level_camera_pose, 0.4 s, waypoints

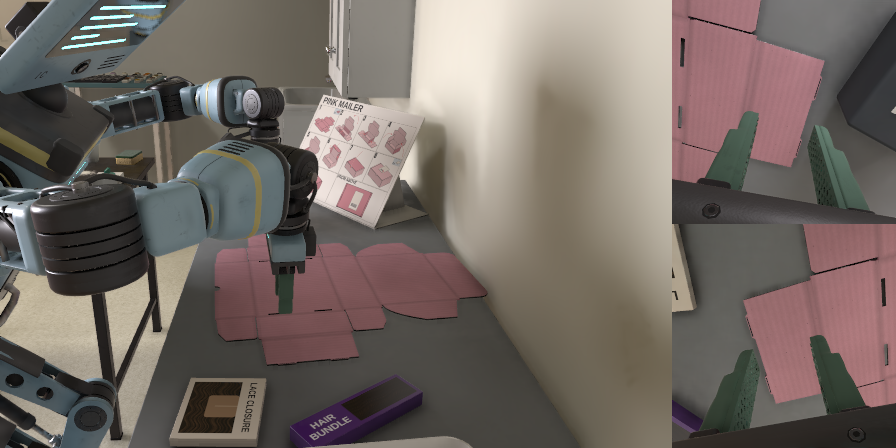R -72 434 834, -3 99 10, -18 -11 98, 40. L -151 430 1325, 2 99 -10, -19 11 98, 40. Base. Camera 538, 1 35 94, 100 -2 0
R482609459497599510482489598040 L462608581502599490481511598040 B500500500

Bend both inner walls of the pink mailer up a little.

R486611460497599511482489598040 L463611585502599490481511598040
